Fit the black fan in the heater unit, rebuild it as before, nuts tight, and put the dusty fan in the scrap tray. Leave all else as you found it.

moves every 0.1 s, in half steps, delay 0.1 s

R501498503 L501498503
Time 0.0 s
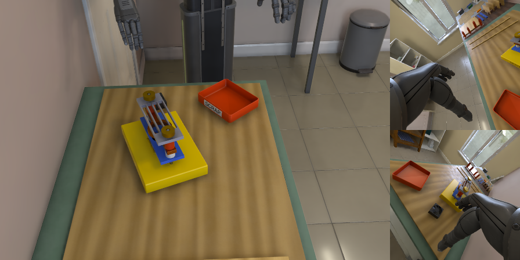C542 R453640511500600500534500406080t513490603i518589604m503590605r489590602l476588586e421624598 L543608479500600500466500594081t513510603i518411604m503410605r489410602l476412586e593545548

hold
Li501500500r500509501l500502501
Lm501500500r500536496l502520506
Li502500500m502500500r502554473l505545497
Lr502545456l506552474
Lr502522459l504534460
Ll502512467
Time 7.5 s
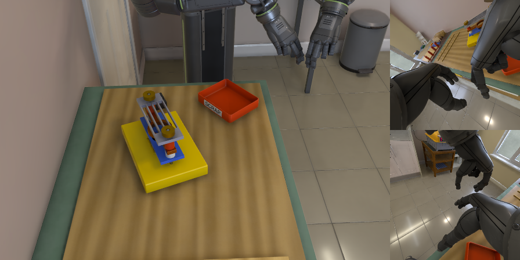C542 R562645495523590536550521416080t513489603i520589604m505590605r492534556l482532550e465610515 L575640475500600500550500586043t513489604i520433605m505433605r492466556l482467550e621570556

R458506396472528533500e525388459
R445494390471530528500e518392469
R439482389470530525500e513402478
R438474395471528522500e514412485
R441468408474526516500e512428490
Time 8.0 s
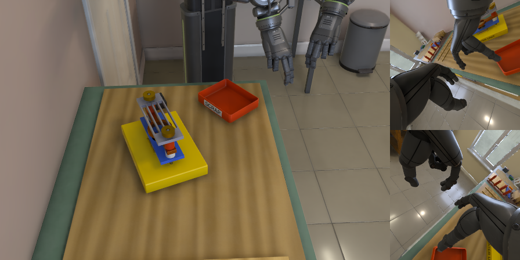C542 R552646472507599514527512404080t513489603i520589604m505590605r492534556l482532550e469586506 L575640475500600500550500586043t513489604i520433605m505433605r492466556l482467550e621570556

R449468423479522512500e507442495
R459474444482516509500e504458497
R471480463488510505500e508472497
R485488481494506504500
hold
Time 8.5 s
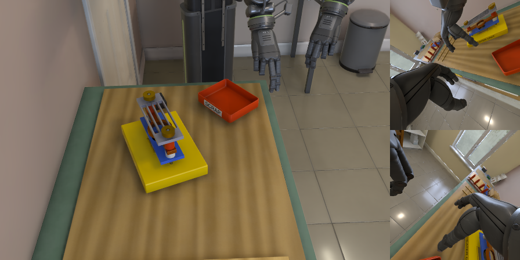C542 R542641458500600501514501401080t513489603i520589604m505590605r492534556l482532550e469574505 L575640475500600500550500586043t513489604i520433605m505433605r492466556l482467550e621570556

hold
hold
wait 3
R499498506
hold
hold
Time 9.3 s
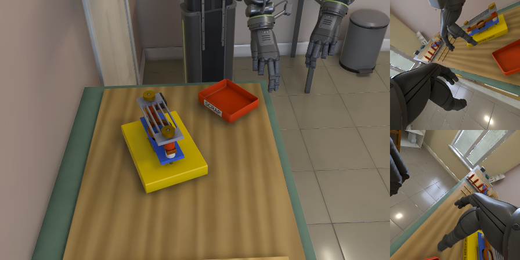C542 R542640457500600500513500401080t513489603i520589604m505590605r492534556l482532550e470573505 L575640475500600500550500586043t513489604i520433605m505433605r492466556l482467550e621570556

hold
hold
B501503497
B502509492
B504517484
L504500504500500500500 B505524477
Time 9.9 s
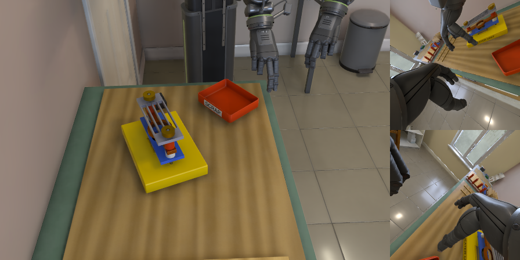C542 R541640457500600500512500401080t513489603i520589604m505590605r492534556l482532550e470573505 L574640474500600500551500586043t513489604i520433605m505433605r492466556l482467550e622570555

B507531470
B509538464
B511545457
B513550452
B514554447
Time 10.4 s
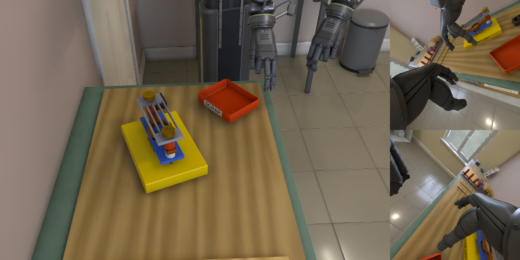C542 R540640458500600500500500400080t513489603i520589604m505590605r492534556l482532550e476573514 L576640471500600500561500579043t513489604i520433605m505433605r492466556l482467550e633570545

B515559443
L501498503 B517563439
B518566437
B518567435
B518568434
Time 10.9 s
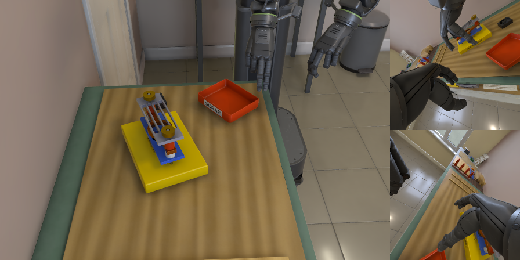C542 R539640458500600500478500402080t513489603i520589604m505590605r492534556l482532550e488573527 L576640463500600500577500564043t513489604i520433605m505433605r492466556l482467550e648570523

B519569433
B519569433
B518567435
B517565437
B517562440
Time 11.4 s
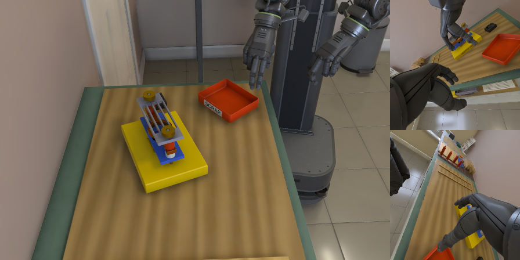C542 R538640459500600500455500411080t513489603i520589604m505590605r492534556l482532550e505573538 L575640455500600500590500544043t513489604i520433605m505433605r492466556l482467550e659570496

B516558443
B514553448
B512549453
B511543459
B509537464
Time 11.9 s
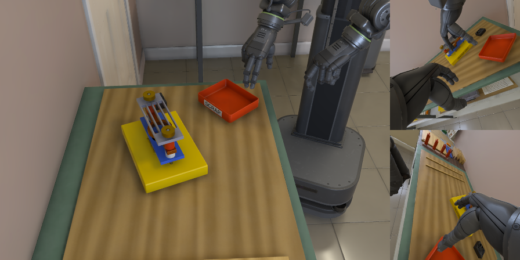C542 R537641459500600500438501422080t513489603i520589604m505590605r492534556l482532550e520573544 L572640448500600500597500524043t513489604i520433605m505433605r492466556l482467550e663570471

B507530471
B505523478
B503515485
B502508492
B502504496
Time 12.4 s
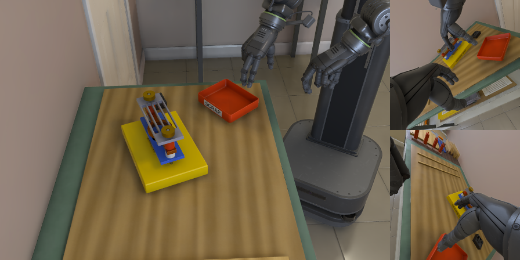C542 R537640460500600500430500428080t513489603i520589604m505590605r492534556l482532550e528573546 L571640444500600500599500514043t513489604i520433605m505433605r492466556l482467550e663570459

B506506492
B513512483
B520518474
B526524467
B532529460
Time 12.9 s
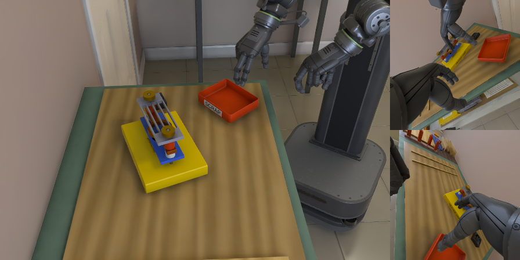C542 R532640460500600500427500432080t513489603i520589604m505590605r492534556l482532550e529573544 L565640443500600500600500510043t513489604i520433605m505433605r492466556l482467550e659570451

B538534453
B543537446
B546540441
B549542438
B552544435
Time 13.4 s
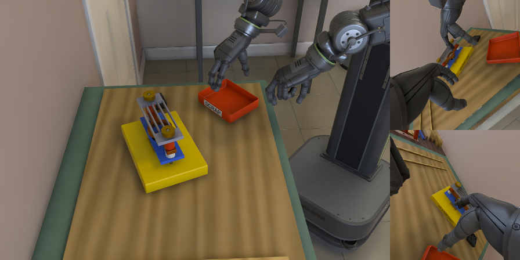C542 R516640454500600500416500446080t513489603i520589604m505590605r492534556l482532550e528573539 L546640431500600500600500491043t513489604i520433605m505433605r492466556l482467550e639570424

B554546433
B554546433
B554546433
B552545435
B550543437
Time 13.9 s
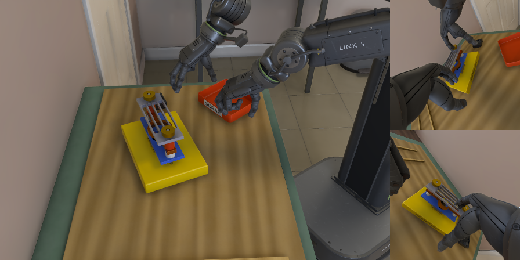C542 R494640452500600500405500468080t513489603i520589604m505590605r492534556l482532550e526573532 L517640423500600500594500467043t513489604i520433605m505433605r492466556l482467550e606570393

B547540441
B543537446
B538533452
B533529458
B527524466
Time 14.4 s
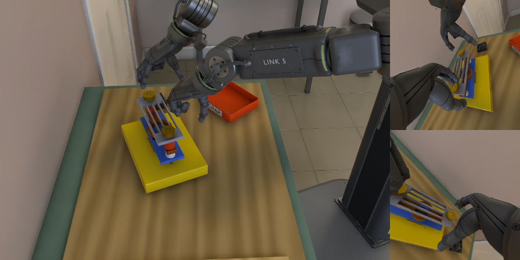C542 R475641455501600500401501489080t513489603i520589604m505590605r492534556l482532550e523573527 L491640422500600500585500448043t513489604i520433605m505433605r492466556l482467550e572570374

B520519474
B514513482
B508507490
hold
hold
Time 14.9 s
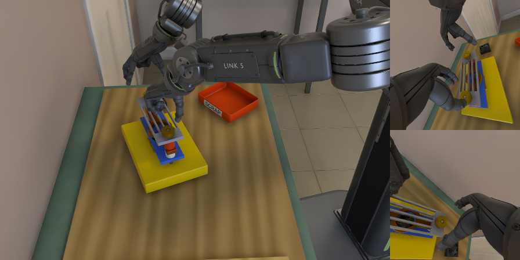C542 R467640458500600500400500498080t513489603i520589604m505590605r492534556l482532550e522572525 L480640423500600500580500441043t513489604i520433605m505433605r492466556l482467550e556570368

hold
hold
hold
R500504496500502500500t500503501i500495501m500497500 L502506496500502500500
R502510496500506500500t500508501i500489501m500492500 L503510495500506500500
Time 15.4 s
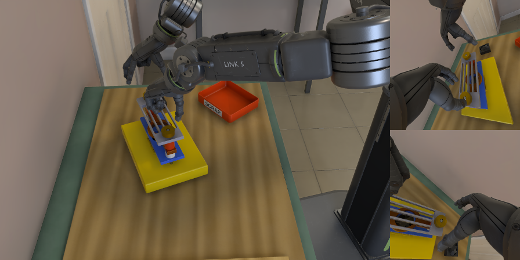C542 R467640458500600500400500498080t513489603i520589604m505590605r492534556l482532550e522573525 L481640423500600500580500441043t513489604i520433605m505433605r492466556l482467550e556570368

R503516495500508500500t500512501i500486501m500488500 L504516493500508500500
R504520493500512500500t500512500i500488500m500488500 L503520490500512500500
R503524490500512500500t500511500i500489500m500488500 L503524490500512500500
R502524492500512500500t500510500i500496500m500489500 L503524490500512500500
R501522494501510503500i500496500m500495500 L504524493500510500500
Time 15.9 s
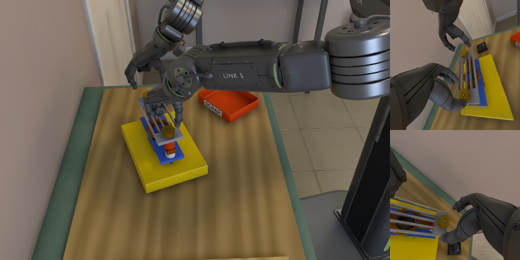C542 R467644457501600500400501504057t513504604i520572605m505575605r492534556l482532550e521575522 L480644422500600500577500436043t513489604i520433605m505433605r492466556l482467550e556574368

R502520496501510503500t500502500i500500499m500499500 L504522497500510500500
R503520499500510500500t500507500i500496500m500498500r500500499l501501499 L503520499500510500500
R504520502500510500500t500501500i500498500l501500500 L503520499500510500500t500496500i500503500m500503500
R504516502500508500500t500504500i500495500m500495500 L504518502500508500500t500494500i500505500m500505500
R502514501500506500500t500504500i500495500m500495500 L504516502499506502500m500505500
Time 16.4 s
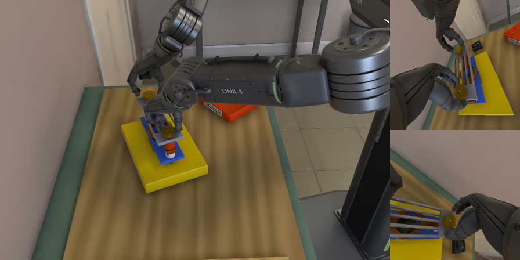C542 R466649456500600500401500512042t513513605i520567605m505568605r492534555l482533550e521578518 L480649421501600500571500430043t513488604i520434605m505433605r492466556l482467550e556580368

R503508499500504500500i500495500m500495500 Lt500495500i500505500m500505500
R503504499t500504500i500495500m500495500 Lt500496500i500505500m500505500
Rt500504500i500495500m500495500 Li500505500m500505500
Rt500504500i500495500m500495500 Lt500496500i500505500m500505500
Rt500504500i500495500m500495500 L503498499t499500500i500501500m500501500
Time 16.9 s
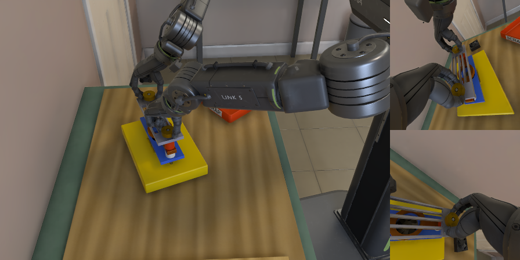C542 R467651456500600500401500515031t513517605i520560605m505561605r492534555l482532550e521580517 L480651421500600500570500428028t513481604i520441606m505440605r492466556l482467550e556582368

Rt500505500i500501500m500495500 Lt500491498i500504499m500504498r500500499l500500499
Rt500505499i500497499m500498499 Lt501482495i499508497m500508496r500500497l500500498
Rt501513496i499493498m500494497r500500498l500500498 Lt502477493i499512497m500511496
Rt501520494i499488497m500491496 Ll500500498
Rt501515496i499491498m500492497r500500497l501500498 Lt502478493i498512497m499512496r500500498l501500498
R502498501500492500500t501516496i499490498l501500498 L503498499500492500500r500500498
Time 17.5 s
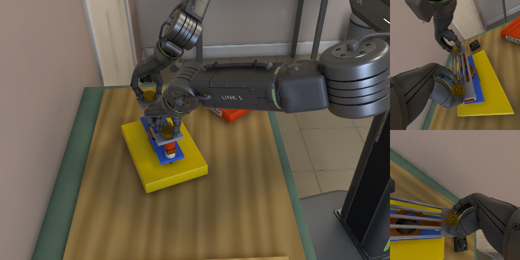C542 R466651456500600500401500515024t513521604i520558605m505558605r492534554l482532549e521580517 L480651421500600500570500428025t513479604i520443605m506442605r492466553l482467548e556582368

R502498501500476500500m500492498r500500498 L503498499500476500500r500500498l501500498
R502498501500460500500t501517495m500492497r500500498l500500498e502492523 L501498498500462500500m500511496r500500498l500500498e492460507
R502498501499452502500t501519494i498489497m500491497r500500498l500500498 L501498498500452500500
R503498499499450502500t500522493i498488497r500500498 L501498498500450500500t504482495i499510497m500509497r500500498l500500498
R501498498500450500500t498523492i499487496r500500498l500500498 L503498499500450500500t505484496i499509498m500507498r500499498
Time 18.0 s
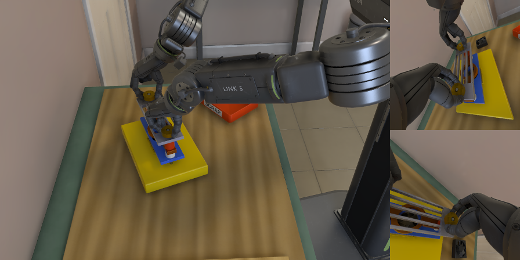C542 R466651457500600500400500497024t516521604i520558606m505556605r492533551l483533546e521579521 L480651421500600500581500442024t511479604i520443605m505443605r492466550l482467545e556576369

R502498496500448500500t495522493m500492497r500501498l500501498 L503498499502448501500t506481494i499509497m500508497l500499498
R504498497500448500500 L503498499502448501500t508479493i498510497m500509497
R502496501500452500500e503490517 L503498499500450500500t509478493i498511497r500499499
R502496501500456500500t493522492i498490497r500501499l500501499 L502498501500454500500t511478493m499510496l500499499
R502498501500460500500 L502498501499458502500t513479493
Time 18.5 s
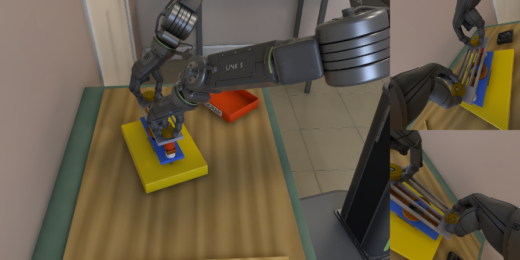C542 R466651456500600501408500461021t519522604i520556605m505556605r492534548l482533544e522578526 L480651421500600500597500474022t507478603i521444605m506443605r492465548l482466543e554571372

R502498501498460499500t490521493m500491497 L502498501499460502500
R501498503500462500500t488521493i499489497r499501499l500501500 L503498499500462500500t516478493r499499499
R501498503500462500500 L503498499500462500500e488502521
R503498504500462500500t486521492m501492497e500498500 L502498501500462500500t517478492i496511496
R501498503500464500500 L502498501500462500500
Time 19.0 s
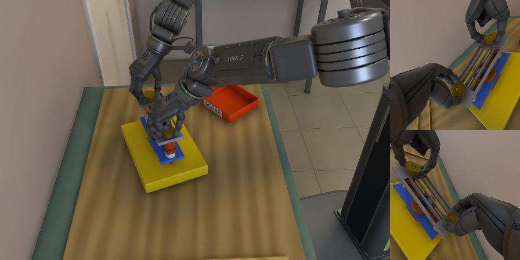C542 R466651456500600501422501437021t521522604i519556605m504555605r491535547l482535543e522577528 L480651421500600500600500502022t507478604i522444605m505443605r491464547l482465542e553573374

R501498503500466500500 L501498503500464500500
R501498503500468500500 L501498503500466500500t511477492i498513496m500507497
R500498504498468499500 L500498504500468500500
R498498504498466499500t489522492i500491498r500501500 L499498506500468500500t506478493m500506498
R497498505500466500500 L499498506500468500500
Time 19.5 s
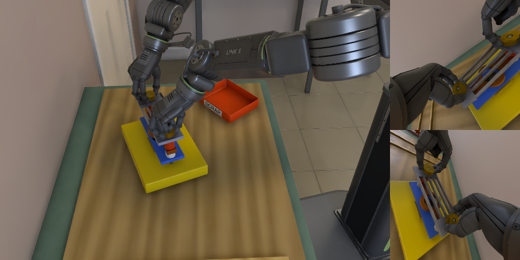C542 R467651456500600501440501420022t515521604i520555605m505557605r491536547l482535543e523578528 L481651420500600500596500527023t516479604i520442605m505446604r491464547l482465542e551573378

R497498505500452500500 L499498506498452499500
R496498504500428500500t492522492i499493498 L499498506498428499500
R496498504498428499500 L499498506500428500500
R496498504497450501500 L499498506500450500500t505477492m500505498e488508543
hold
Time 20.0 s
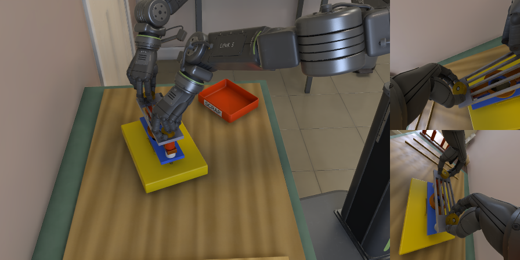C542 R467651456500600501475501403022t513521604i521555605m505557605r491536547l482535543e523586526 L481651420500600500579500562023t515479604i520443605m505446605r491464547l482465542e549576385

R497498501500492500500
hold
hold
R496498503
R500500500t495522493i498493498m500489496 L500500500500500500500
hold
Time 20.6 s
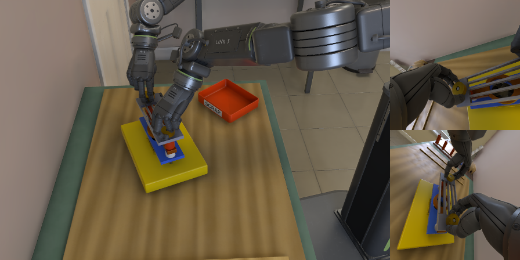C542 R467651456500600500485500401022t511521604i521554605m505558605r491536547l482535543e523588524 L481651420500600500572500570023t514479604i520442605m505445605r491464547l482465542e548576388

hold
Rt496522492
Rt497518494i499495498m500491497 Lt504482495i498511497m500505498
R497500501t498507498i499498499m500497499 L499500502t502493498i499504499m500502499
R496498503500498500500t500499500i500501500m500501500 L498500504t500501500i500499500m500499500
Ri500501500 L498500504
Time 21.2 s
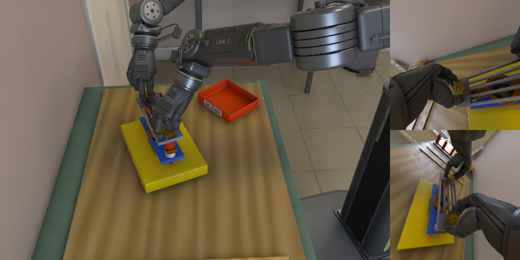C542 R467651456500600500485500401023t512520604i521555605m506558605r491536547l482535543e523588524 L481651420500600500572500570024t514480604i520442605m505445605r491464547l482465542e548576388

R498500504500502500500t499499500i500502500m500502500 L498500504501504498500t501501500i500498500m500498500
R499500502501534498500t499498500i500502500m500502500 L499500502500532500500t501501500i500497500m500497500
R501500503503570499500t499496500i500505500m500505500r500500501l500500501 L502500501500568500500t501504500i500495500m500494500r500500501l500500501
R504498500503594499500t500494500i499508500m500506500r500498503l500498502e495436524 L504498500500594500500t501506500i500495500m500491500r500501504l501502502e524480434
R509498500500600500500t500496500i498507500m499504500r500497504l500499502e494438513 L505498498500602500500t500505500m501493500r500501503l500502504
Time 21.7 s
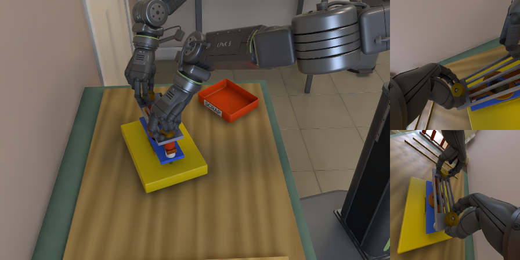C542 R465652457500600502463502407032t512516605i521561605m506562605r491536548l482535543e523586527 L480651421500600500585500552033t514484604i520438605m505440605r491464547l482465543e549576385

R511496496497600501500t501498500i499504500r500499504l501498504e497474505 L505496498502602501500t499502500m501497500r500502505l501502504
R506498496497602501500i499500500r500500503e500506496 L505498498502604501500t499499500r500500503l500501504
R501496498496606503500r500500503l500500503 L504498497501606498500r500499503
R498496499498606504500t500506500i500496500m500495500r500499503l500500503 L503498499500606500500t499495500i500505500m500504500r500500503l500500503
R498496499498602504500i500495500 L501498498502600501500t500495500m500504500
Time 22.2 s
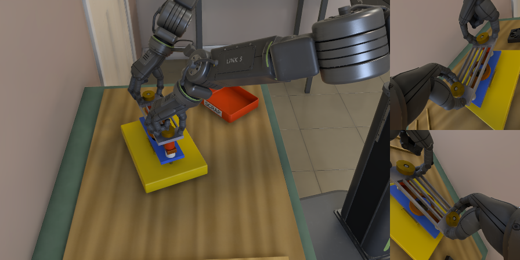C542 R467651456501600501410501456039t512513605i520565605m505565605r491534553l482533548e523580528 L481652421502600499598498479039t513486604i520435605m506435605r491465553l482468548e553572373

R501496498499596502500i500495500m500495500r500500502 L498494499503594504500t500495500i500505500m500504500
R503498499501582503500t500505500i500495500m500495500e494512441 L498496499504580504500t500496500i500505500m500504500e518586482
R503498499502556501500t501500500i500495500m500495500 L501496498503554504500t500496500i500505500m500504500
Ri500495500m500497500 Lt500501500i500505500m500504500
Rt501506499i500498500m500497499 Li500501500m500504501
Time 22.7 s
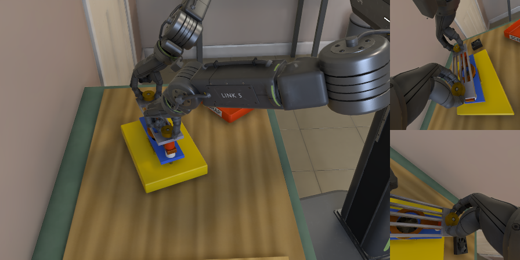C542 R466651456500600500401500513027t512519605i520559606m505559606r491534556l482533550e522583519 L480651421500600500571500429027t513481605i520441606m505441605r491466555l482467550e556581369

R504498502500494500500t501513497i499496499m500494498r500500498l500500498 L504498502500494500500t500498500i499503499m500501500
R504498502500464500500t501520494i499493497m500491496l501500498 L506500501500464500500t500490498i499506498m500503498r500500499l501500499e498484499
R504498502500436500500t501518495i499492497r500500497 L504500500500436500500t501483496i499509498m499506497r500500498l501500498
R504498502500414500500t501518495i499491497m500490496l501501498 L504498500500416500500t501486497e486444515
R504498502500402500500t498518495i499491498r500500498 L504498502500404500500t503489497m500506498r500500498l501500498
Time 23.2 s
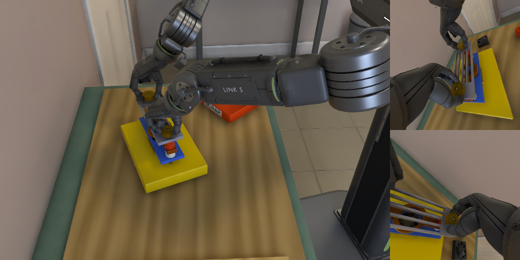C542 R466651456500600500400500493024t515521604i520558605m505557605r492534553l482533548e522583522 L480651421501600500584499446024t511479604i521442605m505442605r491466554l482467549e556579369

R504498502498394499500r500500498l500500498 L503498499502394501500t505489498r500500498l501500498
R504498500498392499500t497517495r500500498l500500498e501482521 L503498499501390503500m500506498r500500498
R502498501498394499500 L503498499500390504500t506486497i498509498r500500498l500500498
R500498500499394502500r500500498l500500498 L502498501499392502500t505483495i498510497m499507498r500500498l500500498e471514564
R500498500497394501500 L502498501499392502500r500500498
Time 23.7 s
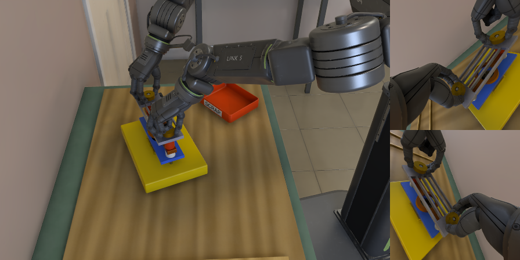C542 R466651456501600502433502426023t514522604i520558605m506558605r492534551l482534545e523580529 L480651421500600501598500518024t512480604i521443606m505444604r491466551l482467546e553575374

R500498500497394501500 L502498501498394499500i498510497r500500498l500499498
R503498499496420500500t498517495r500501498l500501499 L502498501498420499500t504482495m500505498r500499498
R503498499496454500500
L504498500500482500500
hold
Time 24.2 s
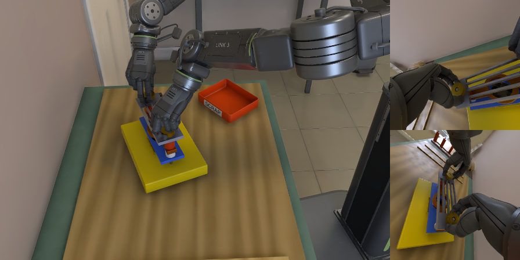C542 R466651456500600501484501401023t514522604i520558605m506558605r492534548l482534544e524588525 L480651421500600500573500568024t512480604i520444605m505444604r492465548l482466544e548579386

R503498499 Lt505482495r500499499l500499499
L502498501t504487497i499507498m501502499
R502498496t498510498i499495499m500494499 L500498500t502493499i499504499m500501500
R502498492t500501500i500499500m500499500 L496498496t500499500i500501500m500501500r500501501l500501501
R501498489t500499500i500501500m500501500 L493498492t500501500i500499500m499500500r500501501l500501501
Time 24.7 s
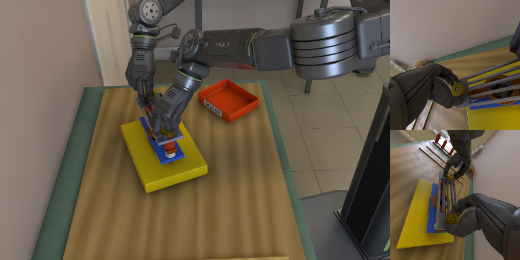C542 R466651456500600501485501401024t514520605i520557605m506558605r492534548l482534544e524589524 L480651421500600500572500569025t512481604i520443605m505443605r492464547l482465543e548579387

R501498489i500502500m500502500 L494498490t500501500i500498500m500499500
R494498486500502500500t500500499i500503500m500503500 L496498491500502500500t501500500i500497500m500497500
R478498482500506500500t500500499i500504500m500504500 L496498494500508500500t501500500i500497500m500496500
R468498475500512500500t498497499i500506500m500506500r500500502l500500501 L494498499500512500500t502502499i500493500m500493500r500500502l501500501
R470498462500516500500t496500499r500500503 L486500506500516500500r500502503l501501503
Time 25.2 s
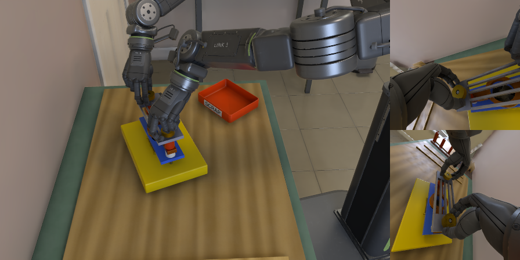C542 R464651454500600501482501402036t516512605i520561605m506561605r492534548l482534544e523589521 L479651420500600500574500567035t511487605i520440605m504441605r492465549l482466544e548579387

R486498453500516500500l500499504 L474500507500516500500t503500499i500496500m501495500r500501505
R506498452500518500500t498505500r500499505e495490469 L462498504502516501500t504497500l500499503
R528498462499518502500t501506500l500499502 L459496488500516500500t504495500l500500503
R544496479499518502500t503506500r500500504l500500501 L467496472500516500500t502493500r500500502
R549498500500518500500t507504501l501499503 L484498461500518500500t500492500l500501502
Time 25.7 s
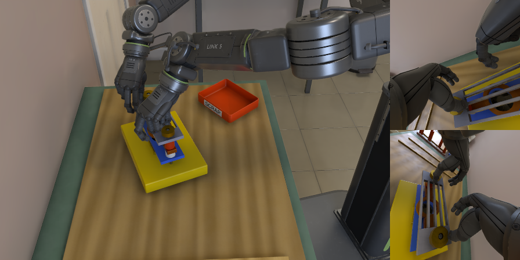C542 R461651446500600500471500404038t505515603i520565605m506565605r492533554l482533547e522588514 L472651421501600500581500558044t515492604i520435605m505435605r492466554l482467548e548580389

R547500523500518500500t509499501l500500501 L507498454501518503500t498493500e512490459
R531500540499518497500t509493502l500500501 L527498460501518503500t496494500r500500501l500500501
R508502551498518499500t506488502l500500501 L543500477500518500500t494499500
R483500547498518499500t501485502 L548500502500518500500t493503501
R462500535500516500500t498487501 L543502526500518500500t494506501
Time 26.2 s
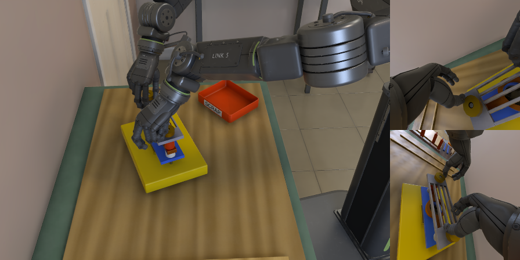C542 R467651451500600500459500409033t519519604i520565605m506565605r492534555l482533549e523583525 L474651413500600500588500547032t515479604i520435605m505435605r492467555l482467550e550578381

R453500514501514498500t494491500 L529500541500516500500t497508501
R454500488501506498500t493496500 L506500550501516498500t500508501
R470500467500500500500t492501500 L486500547501516498500t503508500
R492500453499494502500t494505500 L466498537500516500500t506505500
R514498453499496502500t496509500 L456498516500516500500t508500500
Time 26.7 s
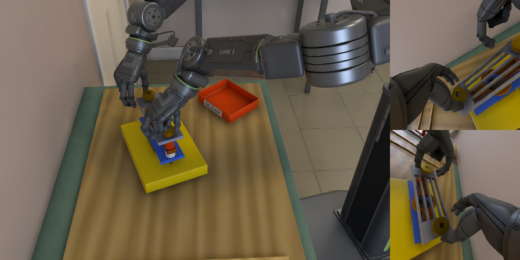C542 R459651452501600500453500412049t512503604i520565605m506565605r492534555l482533550e522585520 L477651421500600500593500536045t506492604i520435605m505435605r492467555l482467550e550578380

R534498463500504500500t501511500e496484489 L454498493499516502500t507495500
R546498480502516501500t506511500 L467498472502516501500t504492500
R550500503500528500500t511508501 L486496457501518503500t501491500
R543500526500536500500t514500502 L510496453501518503500t498491500e514492462
R528502547498540499500t513492502 L532496458499518502500t494494500
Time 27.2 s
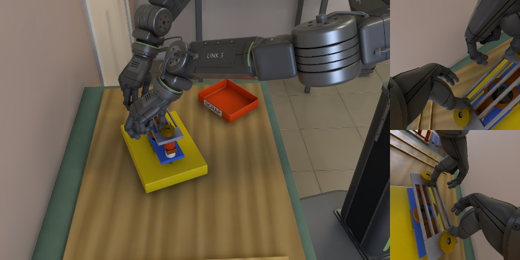C542 R464650447500600500446500416026t507526602i520565605m506565605r492534555l482533550e521581519 L469651419500600500597500524039t521487604i520435605m505435605r492467555l482467550e549579383

R504502555500536500500t508486503 L546500478500518500500t492500500
R479502552500530500500t501484502 L551502505500518500500t492506501
R462500535500524500500t496487501 L544502529500518500500t495508501
R453500514500520500500t494491500e495510470 L526500546500516500500t498509501
R456500489500514500500t493498500e493512452 L504500551500520500500t501508501
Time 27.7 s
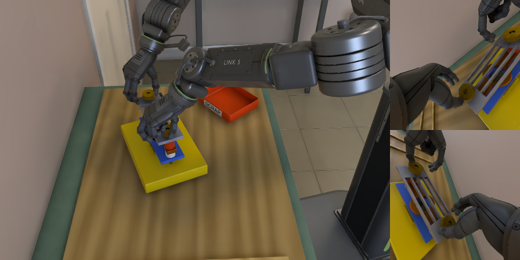C542 R462650455500600500428500430046t523506605i520565605m506565605r492534555l482533550e522576525 L477651417499600500599501512035t508483604i520435605m505435605r492467555l482467550e553577374

R470500467500506500500t493505500e493514443 L481500551501528498500t504506501
R492500453500500500500t492511500 L466500537501534498500t506502500
R516500450500496500500t497514500 L458498517500538500500t507497500
R536500460500500500500t503515500 L459496493499532502500t505493500
R550498480500514500500t509512501 L470496467t502491500
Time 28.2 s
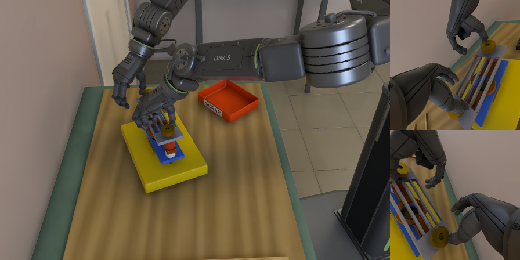C542 R457651450500600501427501432042t501510603i520565605m506565605r492534555l482533550e521578517 L472651426501600500599499489048t515495605i520435605m505435605r492467555l482467550e551578379

R551500505500530500500t514505501 L491496451501506503500t497491500
R544502533500540500500t513496502e501472530 L514498445502498501500t493494500e512496470
R524502550500538500500t508489502e504480533 L535500457t491500500
R499500555499530502500t502487502 L549502482500504500500t494506500
R479500550500524500500t498489501 L549498509500510500500t497506500
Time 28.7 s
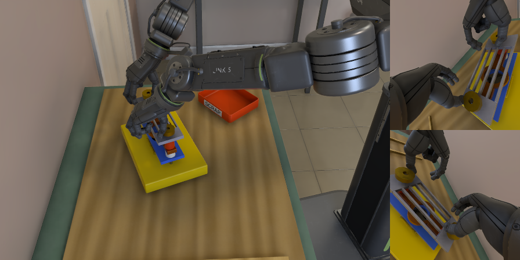C542 R465650452500600500414500448033t521519604i520565605m506565605r492534555l482533550e521572521 L472651417500600501599500485034t512482604i520435605m505435605r492467555l482467550e552577376

R470500538500520500500t495493501 L540498531500514500500t499505500
R471502526500518500500t494499500 L522500545500516500500t500504500
R482502522500516500500t494503500 L503500548500518500500t502502500
R501500521500514500500t495504500 L493500546500514500500t503499500
R525498512500510500500t498504500 L498498539500510500500t503496500
